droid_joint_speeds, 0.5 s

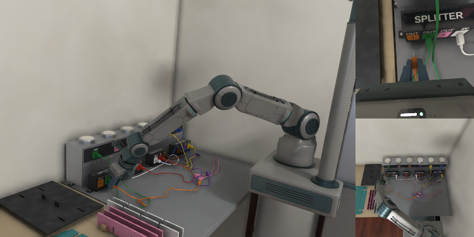R joints -58 67 -22 70 -8 25 59, 616 458 50, 51 0 -86, 1 -100 0, 12. Torso joints 586. Camera -154 1229 573, 53 -82 -22, -83 -55 8

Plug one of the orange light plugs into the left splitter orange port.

[0.15, 0.17, 0.03, -0.35, 0.01, 0.10, -0.06, 0.95, 0.000]
